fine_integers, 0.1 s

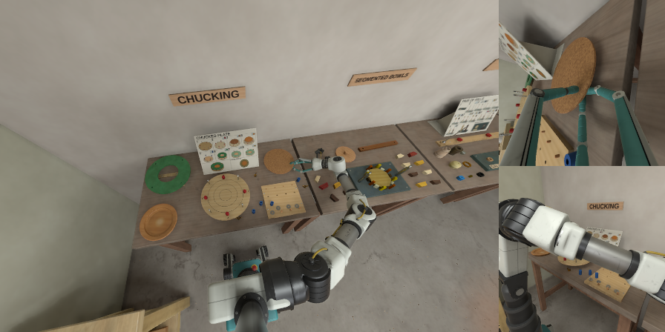R 656 -424 10, 44 74 -51, -26 -44 -86, 4, tips 0 -13 199, 5 4 200, -5 4 200. Base. Head -10 58. Camera 89 -24 1006, 52 -9 -85, -17 -98 -1
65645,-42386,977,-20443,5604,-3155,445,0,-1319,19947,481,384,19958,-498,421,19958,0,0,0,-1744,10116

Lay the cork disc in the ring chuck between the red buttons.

65654,-42401,2487,-19709,5358,-3391,0,0,-437,19695,-310,-182,19601,338,-178,19598,-1,-1,0,-1734,10118
